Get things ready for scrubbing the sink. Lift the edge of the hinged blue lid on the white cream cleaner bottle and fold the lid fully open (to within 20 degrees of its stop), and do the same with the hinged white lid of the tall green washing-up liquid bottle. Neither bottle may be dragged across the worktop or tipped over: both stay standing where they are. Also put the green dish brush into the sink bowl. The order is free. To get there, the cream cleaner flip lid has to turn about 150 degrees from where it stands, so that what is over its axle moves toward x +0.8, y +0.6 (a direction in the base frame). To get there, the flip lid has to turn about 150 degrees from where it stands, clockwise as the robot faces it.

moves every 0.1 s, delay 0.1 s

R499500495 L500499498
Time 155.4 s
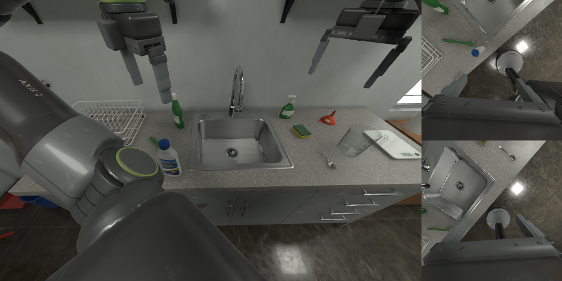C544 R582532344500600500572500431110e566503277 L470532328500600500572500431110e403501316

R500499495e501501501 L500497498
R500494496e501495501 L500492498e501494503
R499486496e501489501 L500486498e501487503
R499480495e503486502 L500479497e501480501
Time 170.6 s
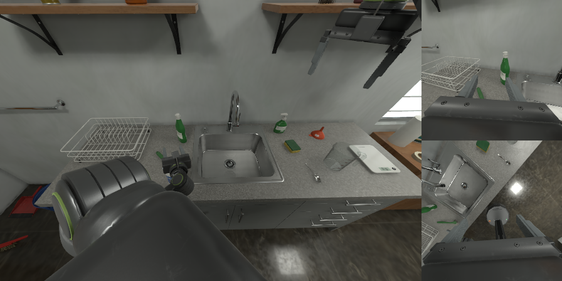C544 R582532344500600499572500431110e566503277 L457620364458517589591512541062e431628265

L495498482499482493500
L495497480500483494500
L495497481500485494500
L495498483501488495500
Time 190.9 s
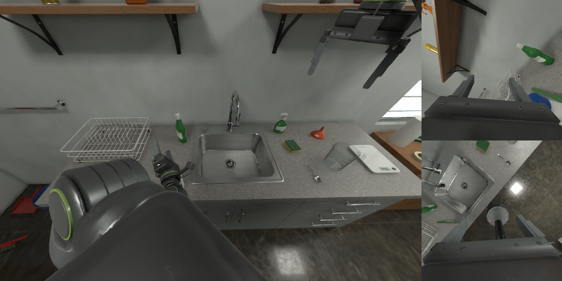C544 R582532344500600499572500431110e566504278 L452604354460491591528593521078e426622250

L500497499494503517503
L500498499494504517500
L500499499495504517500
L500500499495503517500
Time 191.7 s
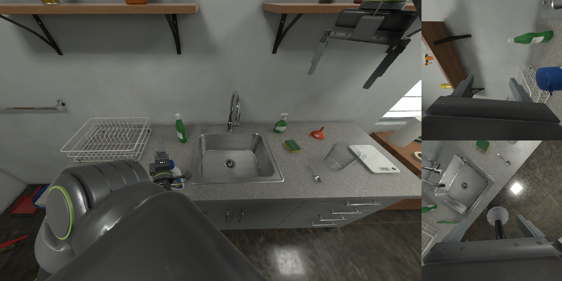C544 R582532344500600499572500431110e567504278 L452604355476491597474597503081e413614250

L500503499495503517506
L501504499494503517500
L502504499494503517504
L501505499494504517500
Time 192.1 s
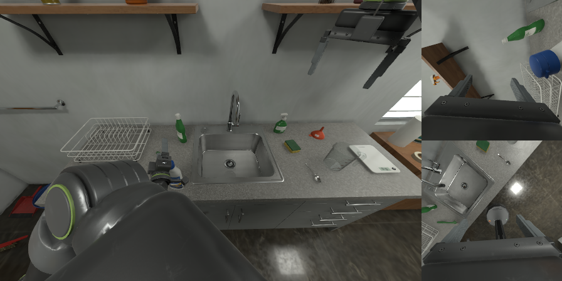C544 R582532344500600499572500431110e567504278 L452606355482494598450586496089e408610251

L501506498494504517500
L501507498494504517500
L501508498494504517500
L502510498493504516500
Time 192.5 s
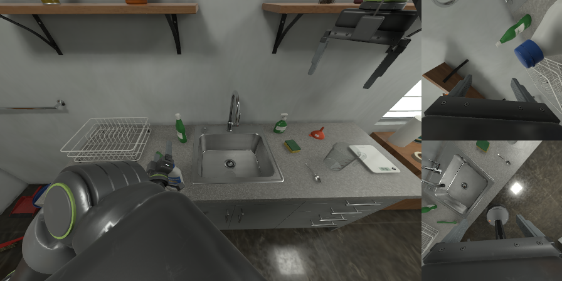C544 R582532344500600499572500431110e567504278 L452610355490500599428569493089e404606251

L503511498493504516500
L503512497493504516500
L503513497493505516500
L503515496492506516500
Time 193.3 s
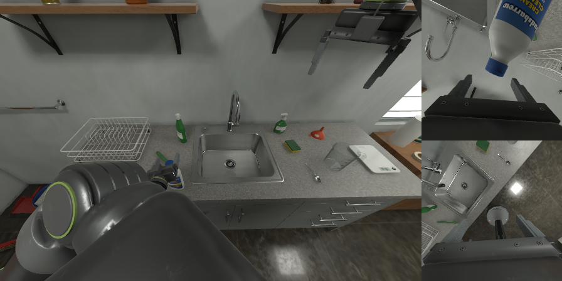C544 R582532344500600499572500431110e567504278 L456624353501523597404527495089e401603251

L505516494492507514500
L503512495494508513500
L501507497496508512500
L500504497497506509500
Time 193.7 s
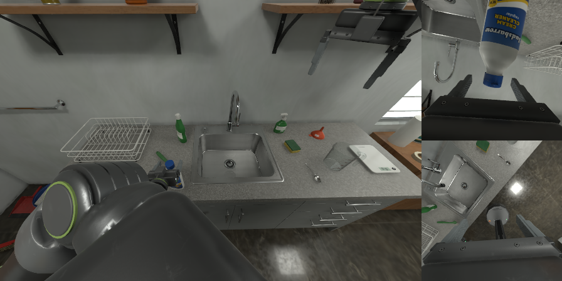C544 R582532344500600499572500431110e567504278 L457629352506532594400507504089e399601252

L501502498498504507500
L501500498
L501499498500501501500
L500499498500501501500
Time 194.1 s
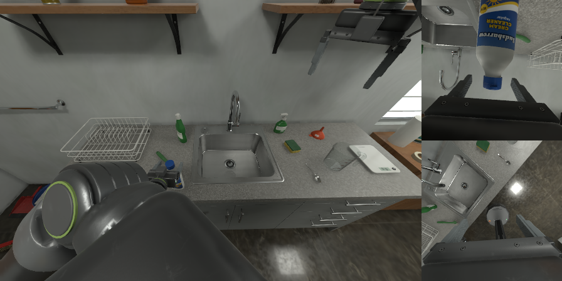C544 R582532344500600499572500431110e567504277 L457630352508534594400500508089e398601253

hold
hold
hold
L501506502500501500500
L502513507500503500500
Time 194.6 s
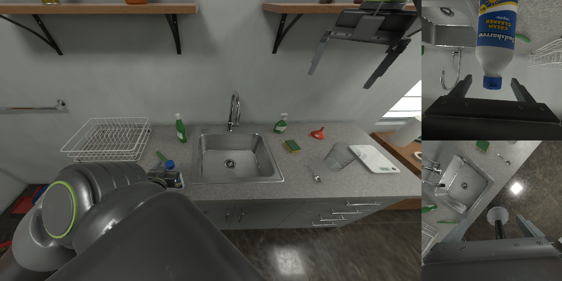C544 R582532344500600499572500431110e567504277 L457630352508535593400500509089e398600253

L502517510501504500500
L502518511500504500500
L502516509
L502513507500501500500
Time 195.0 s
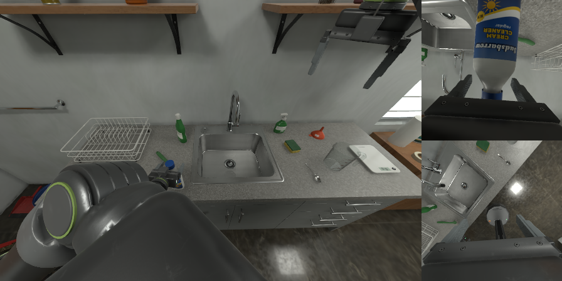C544 R582532344500600499572500431110e567504277 L458638357513535593401500514089e398603259

L501509504
L500505502
L500502500
L500501499
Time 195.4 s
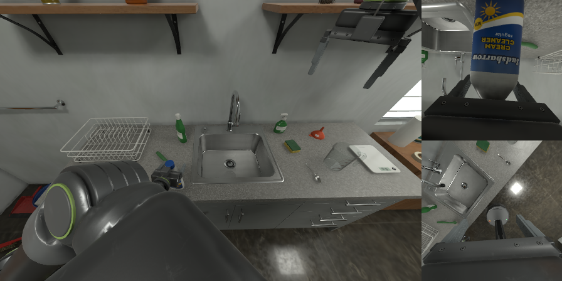C544 R582532344500600499572500431110e567504277 L459642359514534593401500515089e399604260

hold
hold
hold
L500498501500500500495
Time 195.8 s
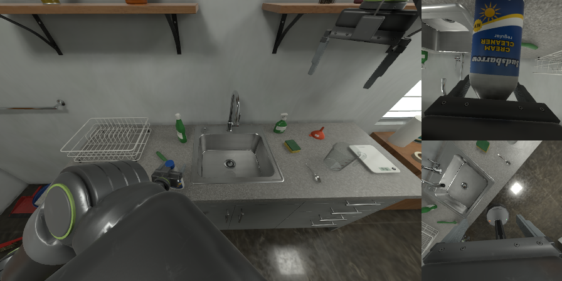C544 R582532344500600499572500431110e567504277 L459642359514535593401500515089e400605260

L501498503
L501498503
L500499502
hold
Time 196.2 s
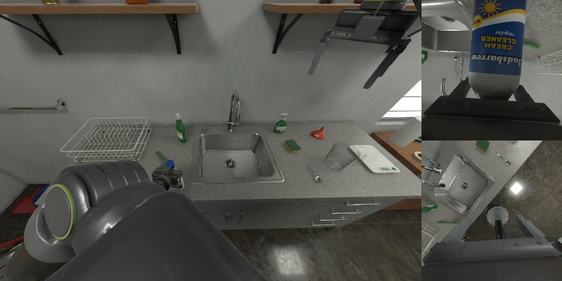C544 R582532344500600499572500431110e567504277 L459642361514535593401500515084e399605262

L500499499
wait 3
L500498498
L500497498500500500466
hold
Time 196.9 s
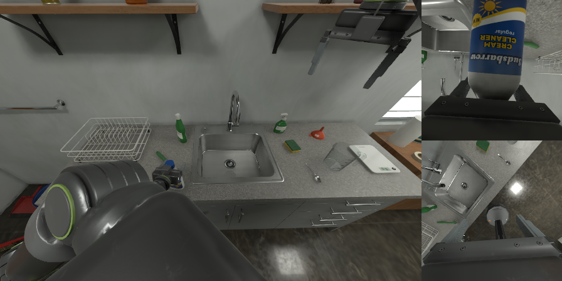C544 R582532344500600499572500431110e567504277 L459642361513535593401500514084e399604262

hold
hold
hold
hold
hold
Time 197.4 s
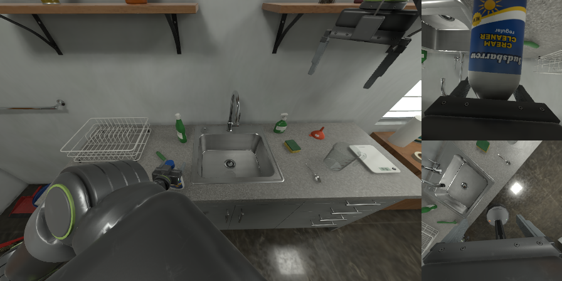C544 R582532344500600499572500431110e567504277 L459642361513534593401500514080e399604262

hold
hold
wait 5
L500501499
L500503499
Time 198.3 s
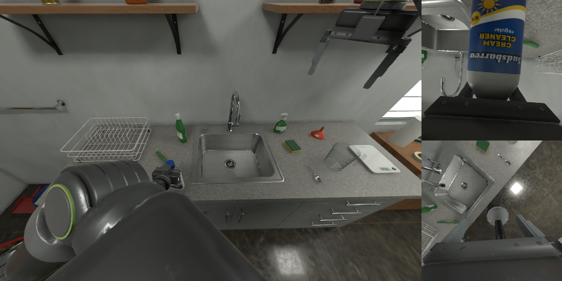C544 R582532344500600499572500431110e567504277 L459641361513534593401500515062e399605262

L500505500
L499507500500500499500
hold
hold
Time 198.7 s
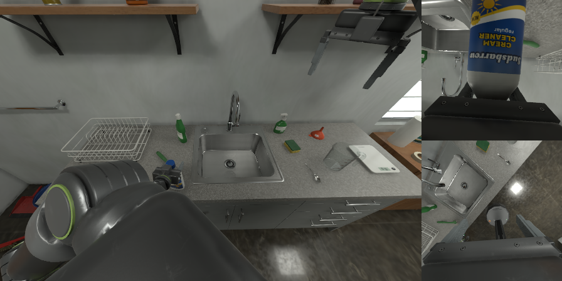C544 R582532345500600500572500431110e567504279 L459642362514534593401499515062e399605264

hold
L499508501
hold
hold
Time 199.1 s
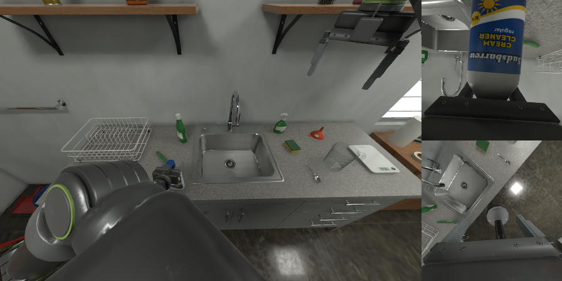C544 R582533345500600500572500431110e567504279 L459642362514534593401499515062e399605264

L499508500498499500500
L499509500497499500500
L499509500496499499500
L498509499496499499500
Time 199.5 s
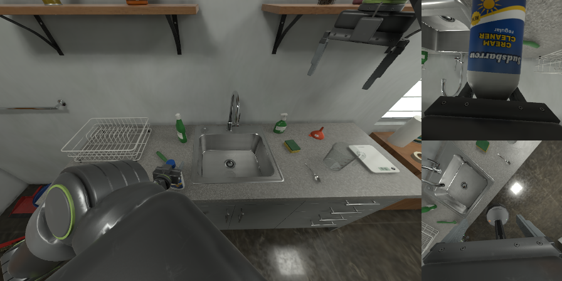C544 R582533345500600500572500431110e567504279 L459642362514536592401499515062e399605265

hold
hold
hold
L499509498496499499500
L499510498495499500500
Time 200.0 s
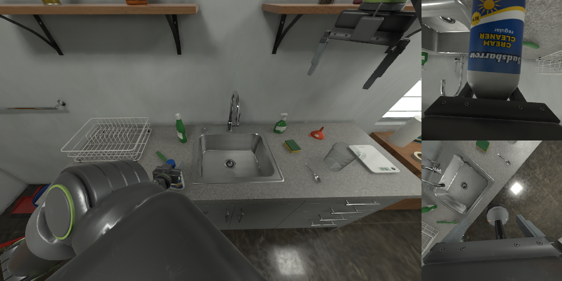C544 R582532345500600500572500431110e567504278 L459642362514537592401499515062e398604265

L498510498494499500500
L497510497494499500500
L497510497
hold
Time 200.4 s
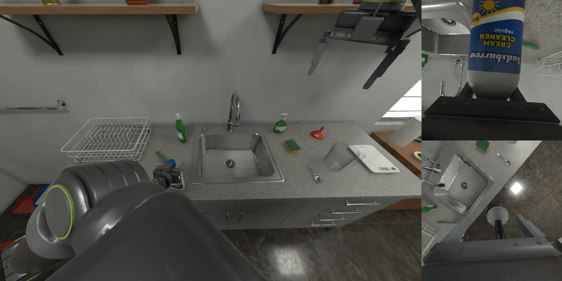C544 R582532344500600500572500431110e567504278 L460642362513539591401499515062e398604266

hold
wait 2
L497511496
L497512496495499499500
L496512496494499499500
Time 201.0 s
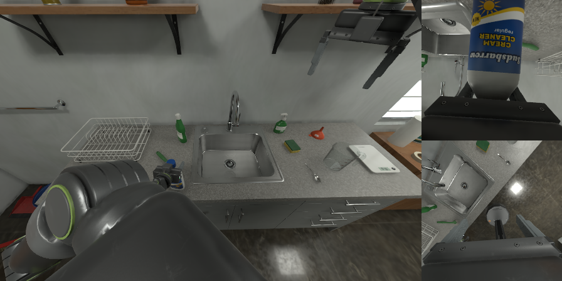C544 R582532344500600500572500431110e567504278 L460642362513539591401499515062e398604266

L496512495493499500500
L496512496
L495512497495499500500
L495512497
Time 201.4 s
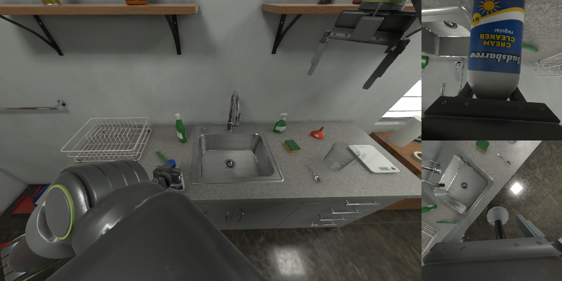C544 R582532345500600500572500431110e566504278 L460642362513542590401499515062e397604267

hold
hold
hold
L496510495498499500500
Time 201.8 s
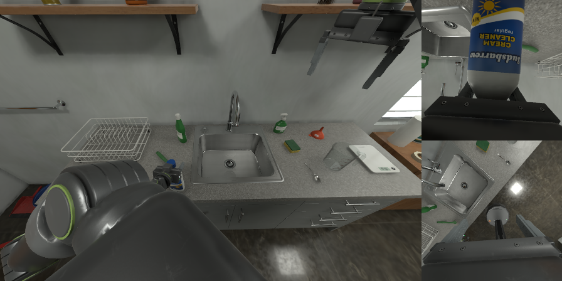C544 R582532345500600500572500431110e566504278 L460642362514542590401499515062e397604267

L497507494500499499500
L498505495501499499500
L499503496501499499500
L499502497
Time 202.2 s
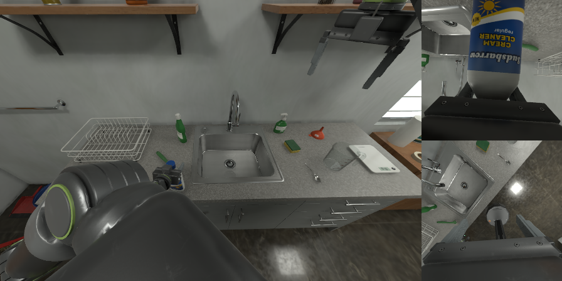C544 R582532344500600500572500431110e567504278 L460642361514539591401499515062e398604264

L500501498500499499510
hold
L500501497
hold
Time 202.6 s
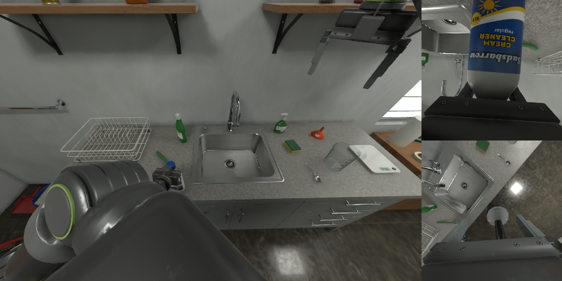C544 R582532344500600499572500431110e567504277 L460642359513538592401500515070e399605261

L500499498501500500500
L500497500504500499500
L500494501508500498500
L500491502513500498500
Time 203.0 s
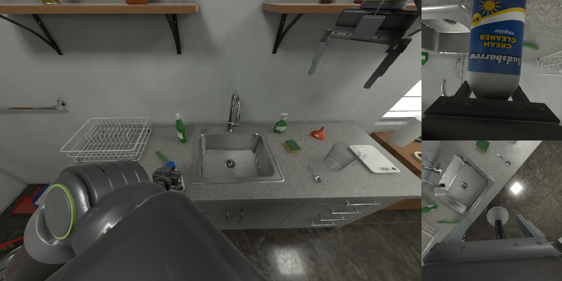C544 R582532344500600500572500431110e567504277 L460641360514534593401500514072e401606259

L501489503515500498494
L501490503514500498500
L501491502512500499500
L500494500507500499500
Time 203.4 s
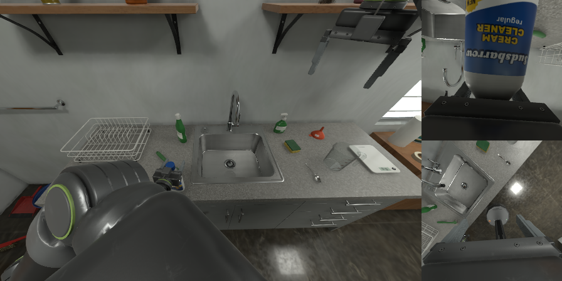C544 R582532344500600499572500431110e567504278 L460637362514514598401500514072e404609257

L500497499503500499500
L500499499
hold
hold
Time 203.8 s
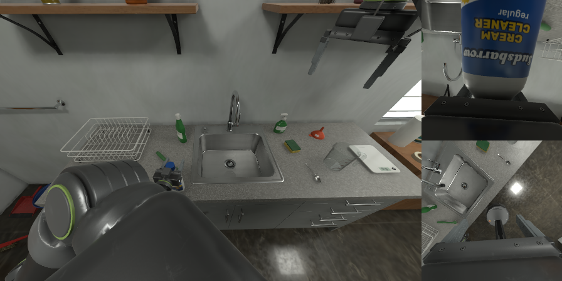C544 R582532344500600499572500431110e567504278 L460637362514509599401500514066e405609256

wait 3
L500500499
hold
hold
L500498498501500500494
hold
L500498498
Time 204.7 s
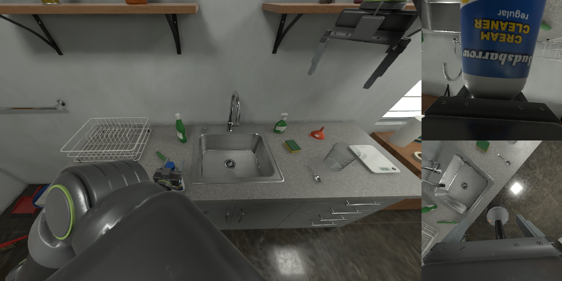C544 R582532344500600499572500431110e567504277 L460636362514508599401500514066e405609256

hold
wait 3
L500499498
L500498497
hold
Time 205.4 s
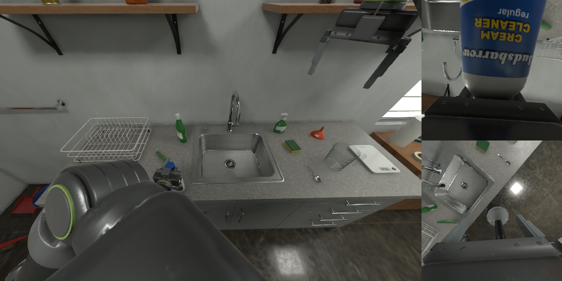C544 R582532344500600499572500431110e567504277 L460636362514508599401500514060e405609256

hold
hold
L499499497
hold
L500499497
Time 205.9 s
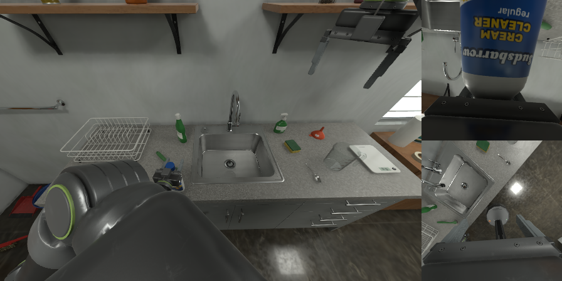C544 R582532344500600499572500431110e567504277 L460636361514508599401500514060e405609255

hold
hold
L500498498499500500475
hold
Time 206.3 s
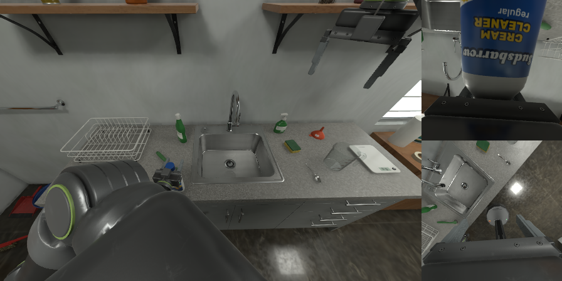C544 R582532344500600499572500431110e567504277 L460636361514508599401500514060e405609255

hold
hold
hold
hold
hold
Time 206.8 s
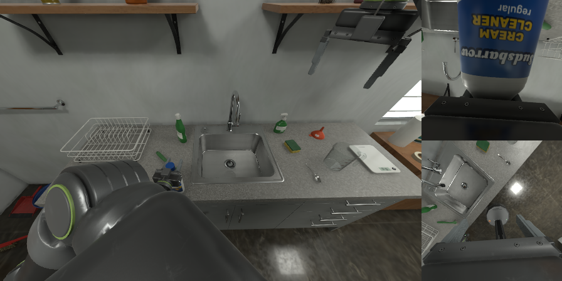C544 R582532344500600499572500431110e567504277 L460636361514508599401500514050e405609255

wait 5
L499499497
hold
hold
hold
L500498498
L500496498
L500495502501500500500
L500496505502500500500
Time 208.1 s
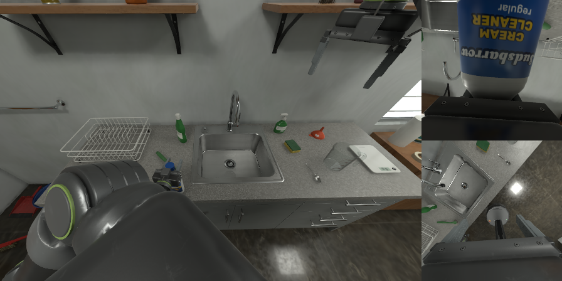C544 R582532344500600499572500431110e567504277 L460635361514508599401500514050e405608255

L501498506
L501498504
L501499501
L500501499
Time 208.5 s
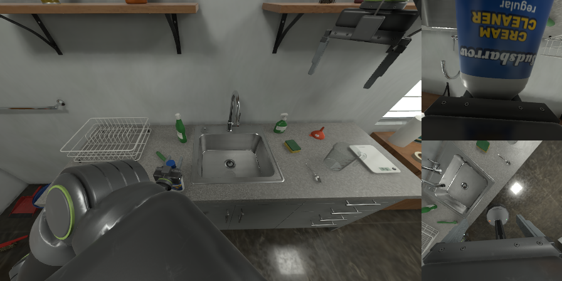C544 R582532344500600499572500431110e567503277 L460635364514506599401500514049e404609258

hold
hold
hold
hold
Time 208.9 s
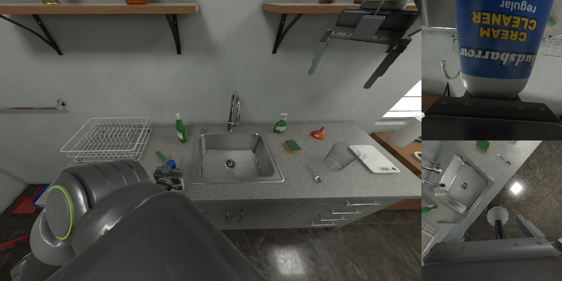C544 R582532344500600500572500431110e567503277 L460635364514506599401500514048e405610259

L500503497
L499505496
L498508495
L498510495498500500500
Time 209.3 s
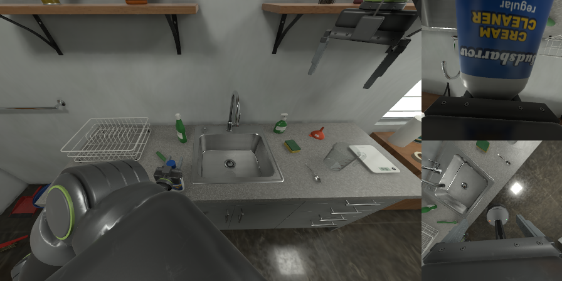C544 R582532344500600500572500431110e567504278 L460635364514505599401500514048e405610259

L497511495
hold
hold
L498509499
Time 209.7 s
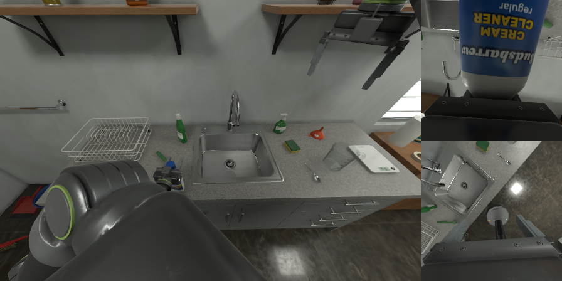C544 R582533345500600500572500431110e567504279 L460636364515508599401500515048e404609260

hold
hold
L498510500499500500500
L498511500497500500500
L498511499497500501500
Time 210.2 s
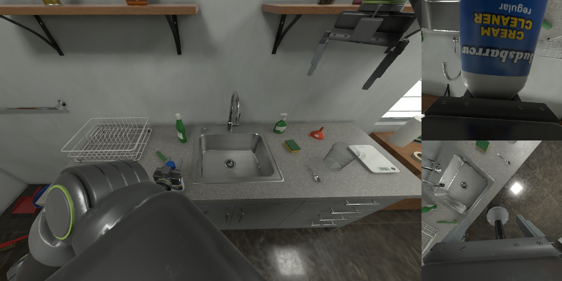C544 R582533345500600500572500431110e567504279 L460636364515510598401500515048e403608260

L498510500498499500500
hold
hold
L498509500501499500500
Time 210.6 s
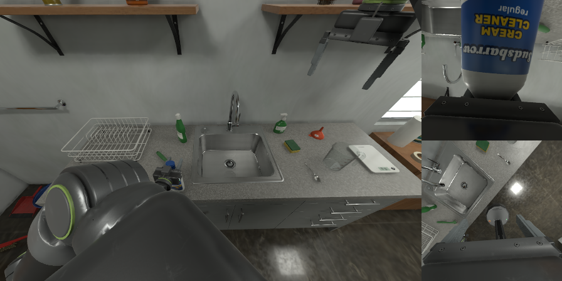C544 R582533345500600500572500431110e567504279 L460637364515514598401500515048e403608260

hold
hold
L498509500
L498508500
L498506499
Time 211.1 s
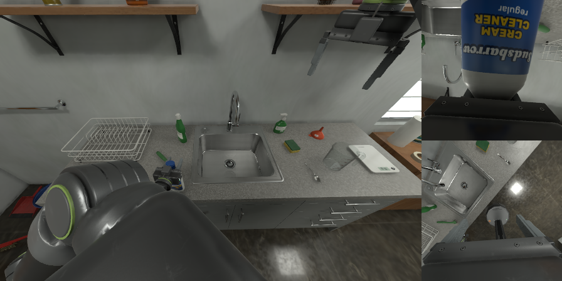C544 R582533345500600500572500431110e567504279 L460637364515513598401500515048e403608260

L499504499
L499502498
L499501498501499500516
hold
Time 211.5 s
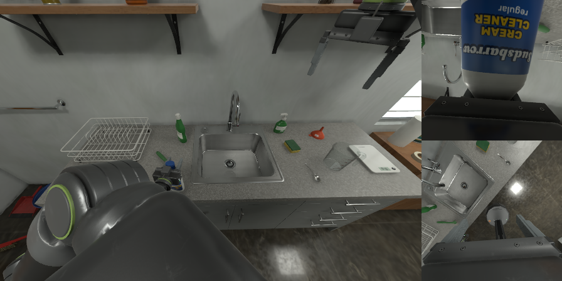C544 R582532344500600499572500431110e567504278 L460636363515513598401500515048e403608258

hold
hold
hold
L500500498
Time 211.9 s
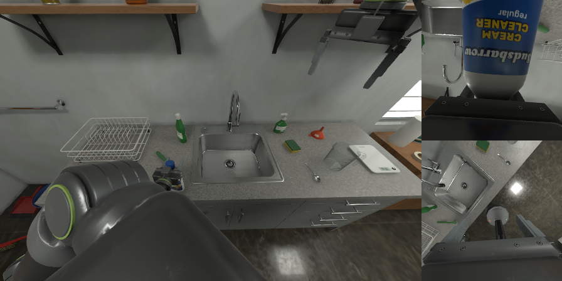C544 R582532344500600499572500431110e567504278 L460637362514513598401500515064e403608258

L500499497
L499498491499500500500
L498497483498500500500
L496493469496500501500
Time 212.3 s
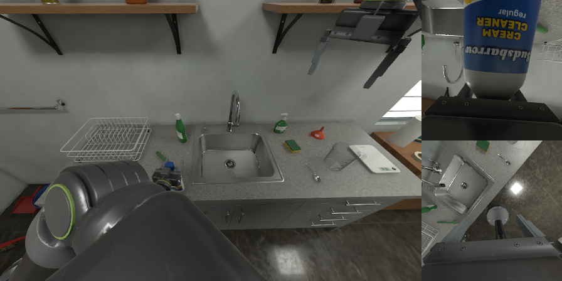C544 R582532344500600499572500431110e567504277 L459636360514514598401500514064e403608256

L494490459494500501500
L495487458494500501500
L496487464495500501500
L497489472496500500500
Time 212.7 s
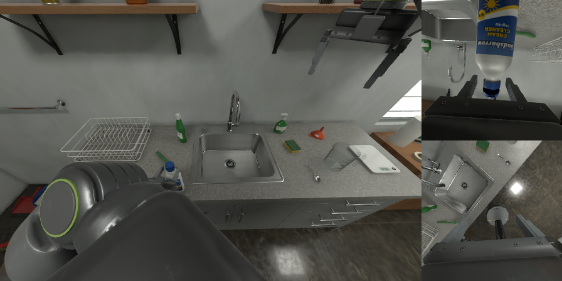C544 R582532344500600500572500431110e567504278 L457631343514523596401500514064e404598236

L498491480497500500500
L499494489
hold
hold
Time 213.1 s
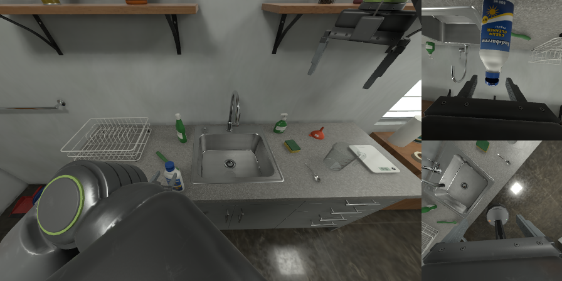C544 R582532344500600499572500431110e567504278 L456629337513526596401500514064e405594230

L500500499500501500460
L500500498500500500460
L500500498500500500460
hold
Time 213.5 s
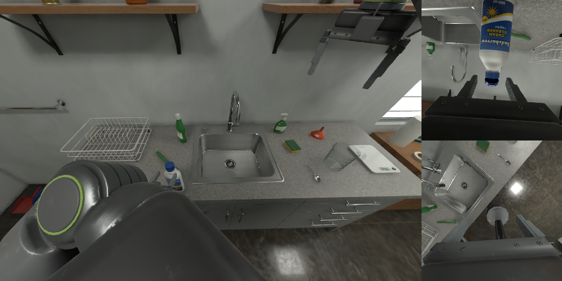C544 R582532344500600499572500431110e567504278 L456629337514526595401500514058e405594230

L500499498501500500460
L500499498501500500460
L500500498500500500471
hold
